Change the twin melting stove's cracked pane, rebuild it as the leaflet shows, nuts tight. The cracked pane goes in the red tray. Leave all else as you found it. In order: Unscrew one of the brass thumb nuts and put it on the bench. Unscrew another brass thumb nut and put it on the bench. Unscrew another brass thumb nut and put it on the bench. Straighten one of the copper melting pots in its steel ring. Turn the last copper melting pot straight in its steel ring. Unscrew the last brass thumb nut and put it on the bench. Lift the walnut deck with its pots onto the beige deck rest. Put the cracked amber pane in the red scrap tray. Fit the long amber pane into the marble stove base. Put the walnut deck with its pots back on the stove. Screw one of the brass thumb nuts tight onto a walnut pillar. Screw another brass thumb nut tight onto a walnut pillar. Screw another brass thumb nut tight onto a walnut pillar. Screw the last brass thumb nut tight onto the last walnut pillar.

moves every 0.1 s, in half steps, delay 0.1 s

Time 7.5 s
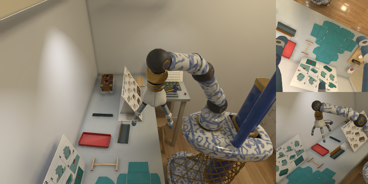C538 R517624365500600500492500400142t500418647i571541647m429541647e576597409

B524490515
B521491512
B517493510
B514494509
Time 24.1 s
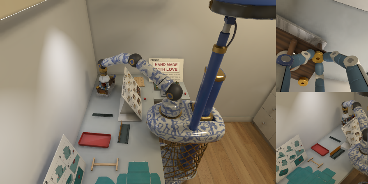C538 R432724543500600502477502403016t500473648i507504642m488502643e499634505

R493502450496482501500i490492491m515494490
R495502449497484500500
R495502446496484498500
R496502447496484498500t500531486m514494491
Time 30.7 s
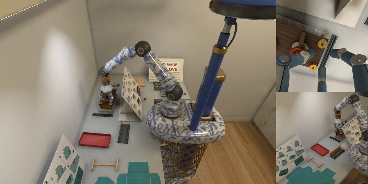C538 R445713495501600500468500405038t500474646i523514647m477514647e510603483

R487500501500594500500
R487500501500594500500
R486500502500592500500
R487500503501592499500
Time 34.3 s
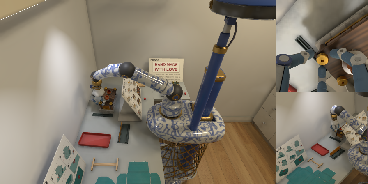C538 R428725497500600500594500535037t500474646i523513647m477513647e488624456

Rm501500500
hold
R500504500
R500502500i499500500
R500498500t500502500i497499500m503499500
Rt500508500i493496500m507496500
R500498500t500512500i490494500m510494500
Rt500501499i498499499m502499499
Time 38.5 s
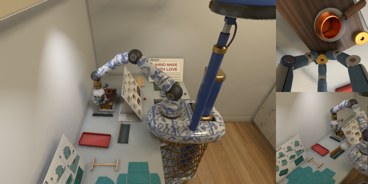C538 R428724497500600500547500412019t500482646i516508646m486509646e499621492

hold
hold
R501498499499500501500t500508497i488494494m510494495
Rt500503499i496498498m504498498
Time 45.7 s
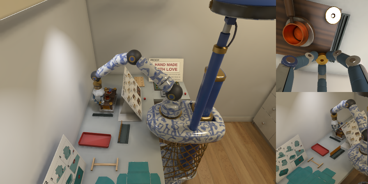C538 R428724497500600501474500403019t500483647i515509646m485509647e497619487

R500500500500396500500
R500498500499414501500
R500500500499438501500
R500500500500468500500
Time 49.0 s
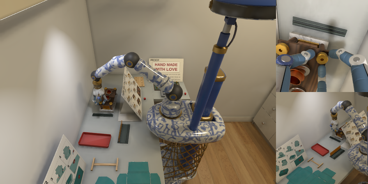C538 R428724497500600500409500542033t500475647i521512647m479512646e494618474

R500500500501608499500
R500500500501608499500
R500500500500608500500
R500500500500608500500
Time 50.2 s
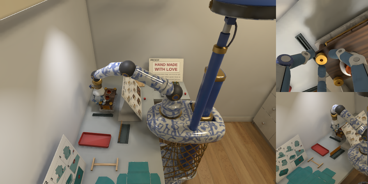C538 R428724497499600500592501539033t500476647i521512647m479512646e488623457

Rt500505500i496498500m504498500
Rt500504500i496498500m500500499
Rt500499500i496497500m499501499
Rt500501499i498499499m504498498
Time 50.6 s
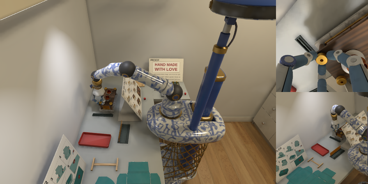C538 R428724497499600500594501535022t500481647i516510647m483510647e488623457

Rt500505498i495497497m509495497
R501500499500498500500t500508497i494496496m511494496
R500498500500478500500m509494496
R500498500500452500500i493496497
R500500500500424500500m508495497
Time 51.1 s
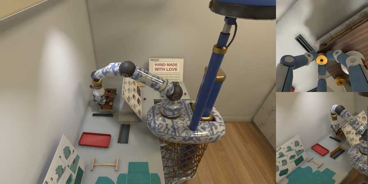C538 R428724497500600500591500542020t500481646i515509646m485509646e488623457

R500498500500402500500m509495496
R500498500500394500500t500508497i492495496m510495496
R500500500500392500500i491494495m511494495
R500498500500390500500t500509496m512494494
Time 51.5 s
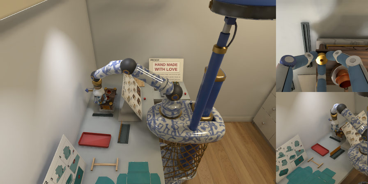C538 R428724497500600500544500590020t500482646i515509646m484508647e490621462

R500498500499392501500i490493495
R501500501499392501500
R501498501500392500500
R500498500500392500500
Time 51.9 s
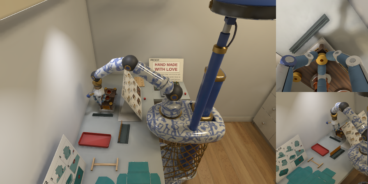C538 R428724497499600500463500593019t500482646i515509646m485508646e492619468

R500500500500392500500
R500498500500392500500
R500498500499392499500
R501500501499392499500
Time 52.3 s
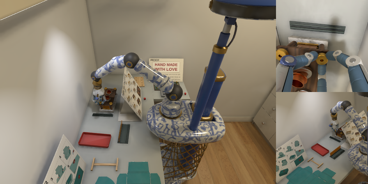C538 R428724497500600500406499535019t500482646i515509646m485509646e494618474

R501500501500392500500
R500498500499392501500
R500498500499392501500
R500498500500392500500
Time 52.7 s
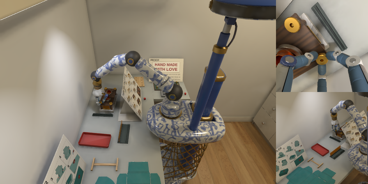C538 R428724497500600500411500455019t500482646i515509646m485509646e496618481

R500498500500392500500
R500500500500392500500
R500500500500392500500
R500498500500392500500
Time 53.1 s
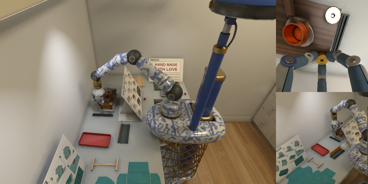C538 R428724497500600500474500404019t500482646i515509646m485509646e497619487

R500498500499396501500
R500498500499414501500
R500498500500438500500
R500500500500468500500
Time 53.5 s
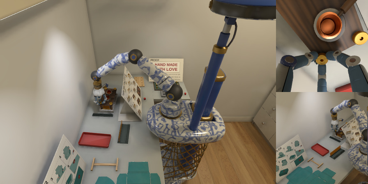C538 R428724497500600500547500412019t500482646i515509646m485509646e499621493

Rt500507497i492494495m509494496
Rt500505498i493495496m507495497
hold
Rt500504498i495496497m506497497
Rt500502499i498499499m502499499
Rt500499500i501500500m500501500
Rt500499500i501501500m499501500
Rt500498500i501501500m498501500
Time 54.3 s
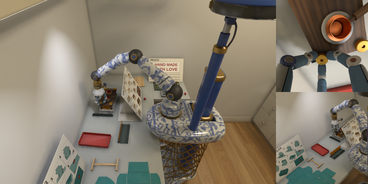C538 R428724497500600500559500419023t500480646i517510647m484510647e499622494

Rt500498500i502501500m498501500
Rt500496500i504502500m496502500
Rt500497500
hold
Rt500499500m498501500
R500498500500504500500
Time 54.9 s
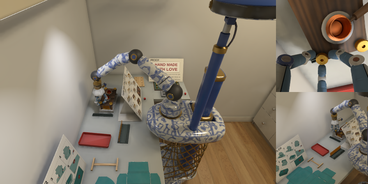C538 R428724497500600500559500419031t500476646i520512647m480512647e499622494

R500498500500522500500
R500496500500546500500
R500498500500576500500
R501498501500598500500
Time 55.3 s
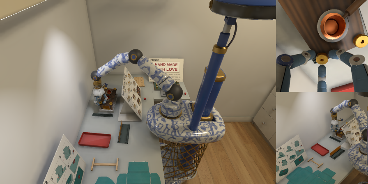C538 R428724497500600500544500410033t500476646i521512647m479512647e499621493

R500498500500606500500
R500500500501608499500
R500500500501608499500
R500500500500608500500
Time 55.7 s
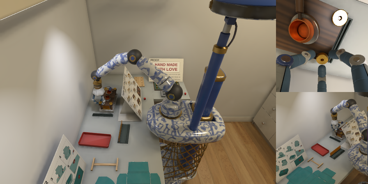C538 R428724498500600500467500406033t500476646i521512647m479512647e497619487

R500500500500608500500
R500500500500608500500
R500498500500608500500
R500498500500608500500
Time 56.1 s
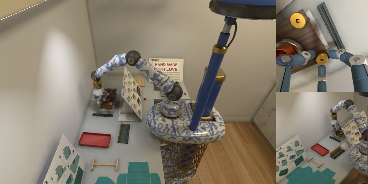C538 R428724497500600500408500461033t500476646i521512647m479512647e495618480

R501500501500608500500
R501502501499608499500
R500500500499608499500
R500500500500608500500
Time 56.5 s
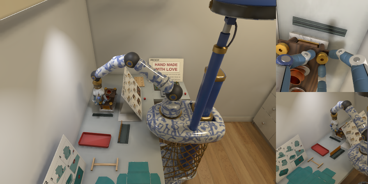C538 R428724498500600500409500541033t500476646i521512647m479512647e494618474

R501500499501608499500
R501498499501608499500
R500498500500608500500
R500500500500608500500
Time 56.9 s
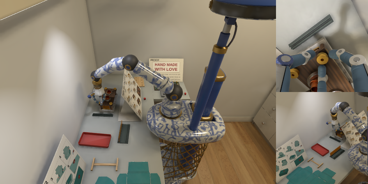C538 R428723497500600500470500595033t500476646i521512647m479512647e492619468

R501502501501608499500
R500500500501608499500
R500498500501608501500
R500500500501604501500
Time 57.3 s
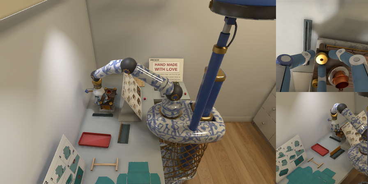C538 R428723497500600500550500586033t500476646i521512647m479512647e490621462

R500502500500584500500
R500502500501560499500t500503500i498498500m503498500
R501502501501532499500t500508500i493496500m505497500
R500500500500510500500t500505500i491495500
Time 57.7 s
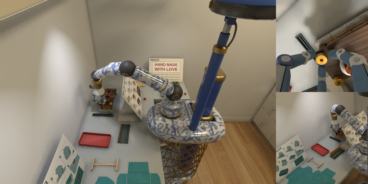C538 R428724497500600500592500539032t500476646i521512647m479512647e488623457

R500500500t500505500i495498500m505497500
Rt500499500i498499500m505497500
Rt500503499i497498498m504498498
Rt500507497i492495496m507496496
Rt500508496i491495495m508496495
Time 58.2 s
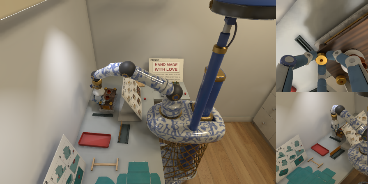C538 R428724497500600500594500535021t500480647i515509647m484509647e488623457

R500500500500496500500
R500500500500476500500t500507497i492495496
R500498500500452500500
R500498500500426500500
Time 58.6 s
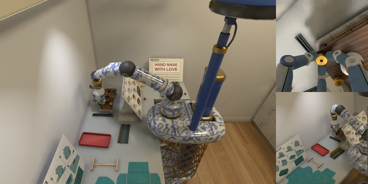C538 R428724497500600500589500547020t500481646i515509646m484509646e488623457

R500498500500402500500
R501498499500392500500t500508497i491494496m509495496
R501500499499392501500t500509497i490493495m510494495
R500500500497392500500t500509496i489493494
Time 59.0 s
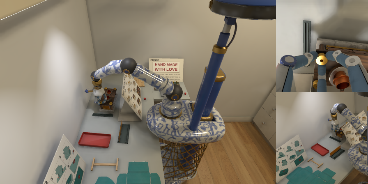C538 R428724497500600501534500594020t500482646i515509647m484509646e490621462

R501498501500392500500m510494495
R501498501500392500500
R503498500500392500500
R501498501500392500500
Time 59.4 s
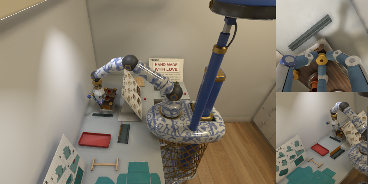C538 R428724497500600500453500589020t500482646i515509647m484509646e492619468

R501498501500392500500
R501498501499392499500
R501500501499392499500
R501500501500392500500
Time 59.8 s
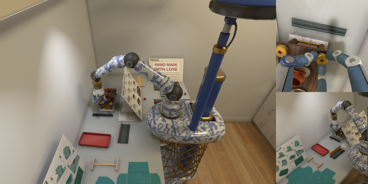C538 R428724497500600500403500525020t500482646i515509647m484509646e494618475

R501498501499392501500
R501498501500392500500
R500498500500392500500
R500498500500392500500
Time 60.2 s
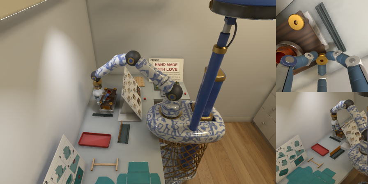C538 R428724497500600500416500446020t500482646i515509647m484509646e496618481

R500498500500392500500
R500498500500392500500
R499500501500392500500
R500500500499390501500
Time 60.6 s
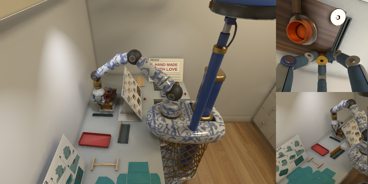C538 R428724497500600500483500401019t500482646i515508646m485509646e497619487

R500500500499394501500
R500498500500416500500
R500498500500440500500
R500496500500468500500
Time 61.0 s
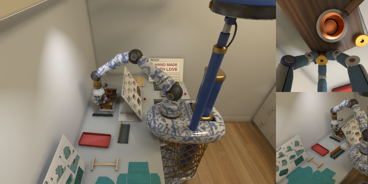C538 R428724497500600500552500414019t500482646i515508646m485510646e499621493

R500492500500490500500
R500492500t500507497i490493495m508494496
Rt500506498i492494496m506495497
hold
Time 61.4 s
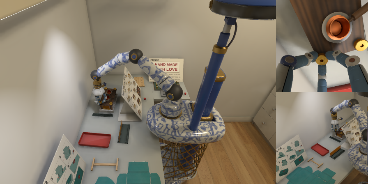C538 R428723497500600500560500420020t500482646i515508646m484509646e500621494

Ri491495496
R500496500
R500482500500504500500
R499468496500512500500
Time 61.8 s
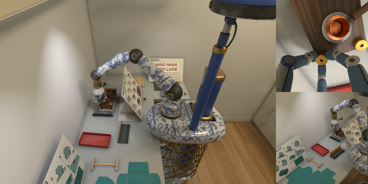C538 R428722498500600500559500419020t500481647i515508646m484509646e500621494

R499468477500536500500
R498478456500562500500
R497488439500580500500t501508496i491495495m507495496
R494496427500590500500t501509496i490494495m508494496
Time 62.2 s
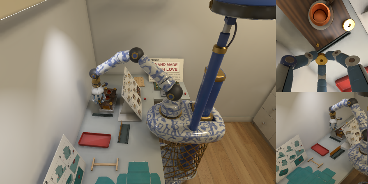C538 R428716491500600500528500404020t500481647i515508646m484509646e500616489

R493500423500594500500i488493494m509494495
R495504425499592499500i489493494m510493495
R494514436499592499500
R496530450500592500500
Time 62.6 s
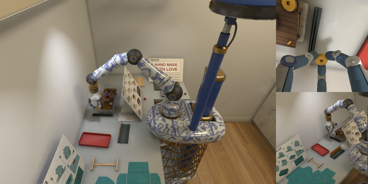C538 R426717474500600500459500409019t500482646i515508646m484509646e498614476

R498550470500592500500
R500564484500592500500
R500570494500588500500
R500568500500582500500
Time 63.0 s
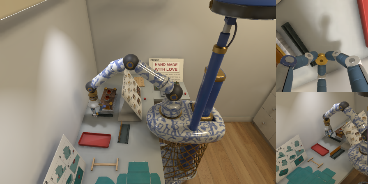C538 R426729468500600500410500457019t500482646i515508646m484509646e493618467

R501558501500570500500
R500544500500554500500
R500532500500532500500
R500526500500514500500
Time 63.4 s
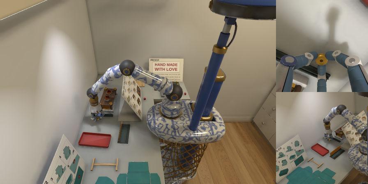C538 R426741468501600500400501504019t500482646i515508646m484509646e488625463

R501520501i491494495m508495496
R501516501t501507497i492495496m506496497
R500510500500500503500
hold
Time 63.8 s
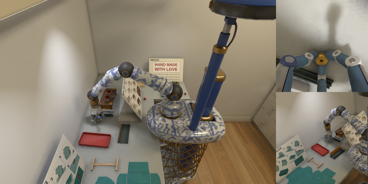C538 R426745468500600500400500508020t500482646i515508646m484509646e486628463

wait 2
Rt500505498i494496497m505497498
Rt500502499i498499499m502499499
Rt500499500i501500500m499500500
Rt500499500i501501500m499501500
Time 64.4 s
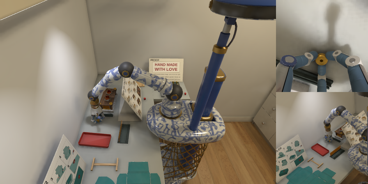C538 R426745468499600500400499508021t500481647i515509647m483509647e486628463

Rt500498500i501501500m498501500
Rt500498500i502501500m498501500
Rt500495500i506503500m495503500
Rt500495500i506503500
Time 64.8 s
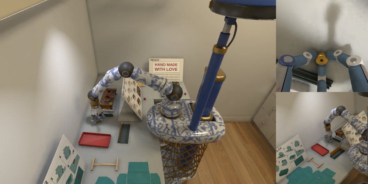C538 R426745468499600500400499508026t500479647i517510647m481510647e486628463

Rt500496500i505503500
hold
Rt500499500
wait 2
R500482500500504500500
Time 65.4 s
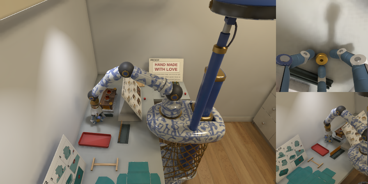C538 R426745468499600500400499508036t500474647i523513647m477513647e486628463

R500462500500512500500
R501448499501540499500
R500438500501568499500
R500430500500584500500
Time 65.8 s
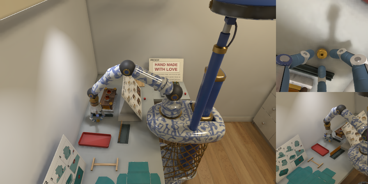C538 R426738468500600500403499522037t500474647i523513647m477513647e488623461

R501426501500590500500
R503428503499592499500
R505434506499592499500
R513446515501592499500
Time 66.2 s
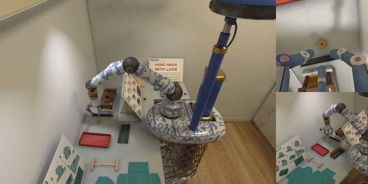C538 R426722469499600500438500578037t500474647i523513647m477513647e493615455

R524460527501594499500
R533478540500592500500
R541492552500592500500
R548498557500592497500
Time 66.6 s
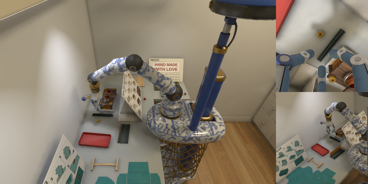C538 R431713474499600500504500600037t500474647i523513647m477513647e498610452

R549500558500592497500
R546500558500590500500
R544500552500586500500
R538500543501572499500
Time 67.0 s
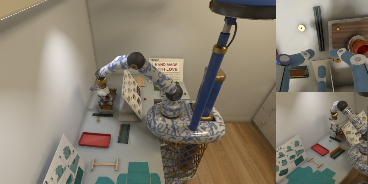C538 R441713487499600499568501573037t500474647i523513647m477513647e501607452

R530500537501556499500
R520500525501540499500
R513502515501524499500
R505500506501510499500
